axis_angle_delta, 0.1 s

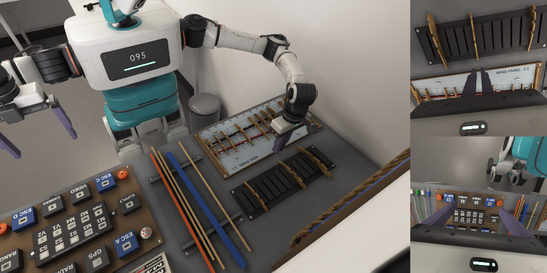R 270 -316 1052, 0 0 -100, 0 100 0, 128. L 485 364 860, -1 -1 -100, 4 -100 1, 13. Base. Camera 799 -117 1535, -56 30 -77, 47 88 1

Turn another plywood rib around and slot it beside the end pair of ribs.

left position: 3.6 4.9 -0.1; rotation: 0.59 -0.81 0.04 0.7
base: 0.0 0.0 0.0
